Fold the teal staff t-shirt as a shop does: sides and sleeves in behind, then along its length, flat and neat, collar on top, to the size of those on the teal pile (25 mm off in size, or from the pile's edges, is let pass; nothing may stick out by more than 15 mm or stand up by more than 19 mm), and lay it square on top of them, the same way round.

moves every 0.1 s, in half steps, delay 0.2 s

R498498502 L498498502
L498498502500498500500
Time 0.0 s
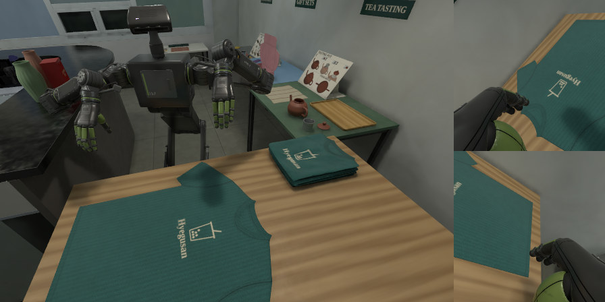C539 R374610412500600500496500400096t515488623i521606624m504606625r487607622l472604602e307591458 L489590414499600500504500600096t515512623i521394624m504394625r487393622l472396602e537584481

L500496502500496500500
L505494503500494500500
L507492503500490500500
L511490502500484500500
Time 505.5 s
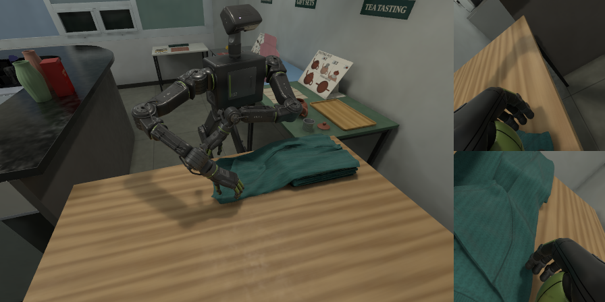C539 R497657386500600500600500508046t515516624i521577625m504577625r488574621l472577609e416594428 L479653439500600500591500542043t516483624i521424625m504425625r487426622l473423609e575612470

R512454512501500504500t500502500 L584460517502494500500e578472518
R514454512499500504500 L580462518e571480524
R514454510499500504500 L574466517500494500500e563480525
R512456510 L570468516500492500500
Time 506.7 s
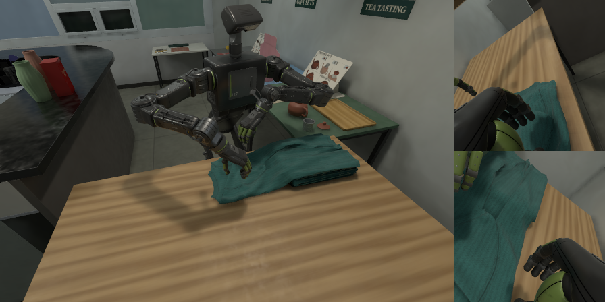C539 R503635390493600500599507508040t515519625i521575625m504574625r488575622l472577609e419586426 L519636447500600500584500554040t515481624i521426625m504426625r487425622l473423609e610602485

hold
L501498504
hold
R503498504
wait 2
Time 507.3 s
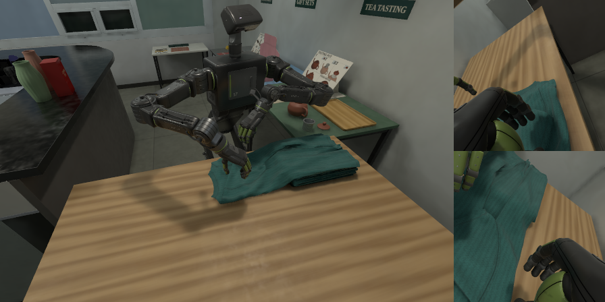C539 R503635390493600500599507508040t515519625i521575625m504574625r488575622l472577609e419586426 L519636447500600500584500554040t515481624i521426625m504426625r487425622l473423609e610602485

hold
R518502509t500505500i500495500m500495500r500495500l500496500 L504506501500504500500t500495500i500505500m500505500r500505500l500509500
R537506516e520496486 L508516501500506500500
R548512520500498498500t500505500i500495500m500495500r500495500l500495500e528498485 L510524500500508502500i500505500m500505500r500505500l500504500
R553514521t500505500i500495500m500495500r500495500l500495500 L512528498500510502500t500496500i500505500m500505500r500505500l500502500
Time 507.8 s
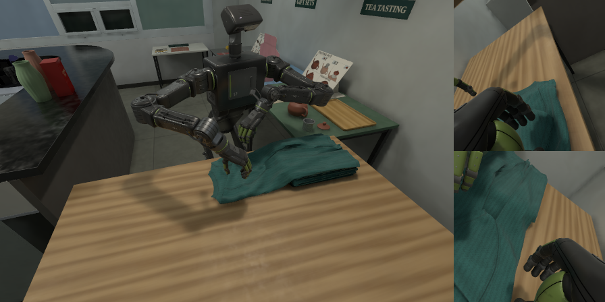C539 R505635391493600500599506508035t515522625i521572625m504572625r488572622l472575609e422585424 L519637446501600500585499552035t515479624i521428626m504428625r487428622l472428610e610603485

R555522523500498498500t500502500i500498500m500499500l500495500 L512532498498510500500t500496500
R555526523499496496500t501507498i500496499m500498499 L510534500498510500500t500496500
R553532523t500501500i500499500m500499500 L508536499500510500500i500502500
R549536524499498496500t500507498i500496499m500497499 L506538499500510500500t501493498i500505499m500502499
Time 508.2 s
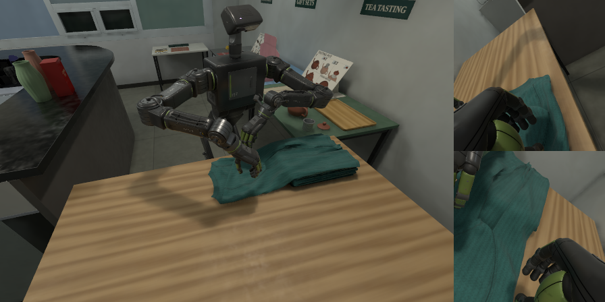C539 R517640395495600500599505510026t515526625i521567625m504567625r488566622l472569609e429587421 L521644446500600500589500546025t515474624i521434626m504434625r487433622l472431610e611607488

R544540521499496496500t501511497i499494498m500496499 L506538501500508500500t500499500i499500500m500501500
R538544520t500498500i500501500m500501500 L506536499500508500500i500499500
R534548518499498496500t499494502i500503501m500501501e525518493 L504534499500508500500m500499501
R527548515499496496500 L504532499500506500500
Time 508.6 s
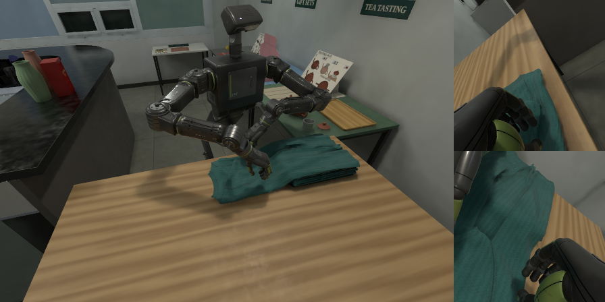C539 R527649399497600500599503513012t516536622i521561624m504564624r488566622l472568609e436592418 L523653445500600500592500540019t516470624i521436625m504435625r487434622l472432610e611612490

R521544513 L502528502498504500500
R516536511502498498500 L502522502498504500500
R509520506 L502512502500502500500
hold
